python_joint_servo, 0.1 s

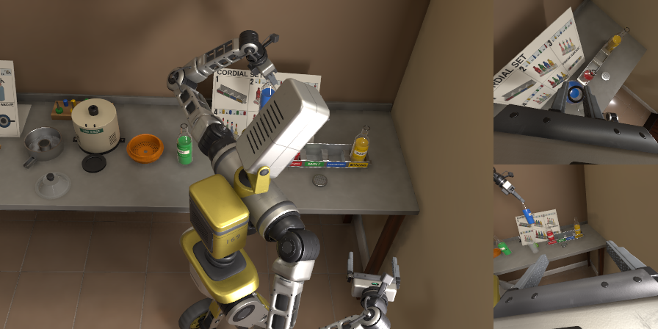R joints -35 26 71 133 -51 82 -54, 249 -323 300, 65 75 -16, 76 -64 7, 110. L joints 60 86 -15 119 -85 104 29, 363 387 390, 49 -2 -87, -5 -100 0, 27. Torso joints 406. Base. Camera -548 -783 1588, 39 54 -75, 85 -52 6
right.servo_j([-0.607, 0.455, 1.235, 2.327, -0.894, 1.436, -0.935])
right.gripper.move(0.110)
left.servo_j([1.051, 1.497, -0.270, 2.078, -1.476, 1.823, 0.509])
left.gripper.move(0.027)
torso.move(0.406)
base.move(0.000, 0.000, 0.000)

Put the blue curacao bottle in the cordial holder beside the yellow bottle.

right.servo_j([-0.608, 0.462, 1.243, 2.327, -0.886, 1.434, -0.928])
left.servo_j([1.314, 1.264, -0.507, 2.002, -1.522, 1.867, 0.416])
left.gripper.move(0.017)
torso.move(0.403)
